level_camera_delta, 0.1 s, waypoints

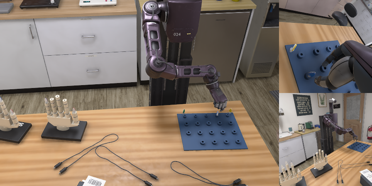R 401 947 1036, 0 100 0, 59 0 -81, 13, tips 13 21 105, 13 58 105, 6 36 62, -8 34 55, -18 33 50. Base. Camera 1877, 0 63 77, 100 0 0

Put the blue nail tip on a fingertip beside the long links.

R506508502500499500501t500499500i500501500m500500500r500500500l500500499 B500500500
